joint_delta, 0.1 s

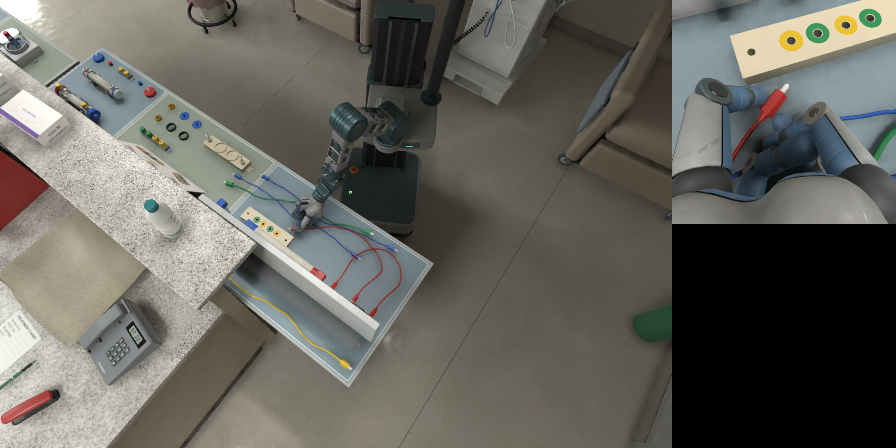R joints 0 40 43 129 6 -35 142, 549 -323 786, 45 -51 -73, -88 -11 -47, 15, tips 0 -39 157, -17 0 125, 0 -5 144, 23 0 95. Torso joints 578. Base. Camera 1176 -28 2247, -40 -9 -91, -15 99 -3

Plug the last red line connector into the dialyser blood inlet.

R500500497501499502500485t500500499i497500496m500496497r501500503 B500500500
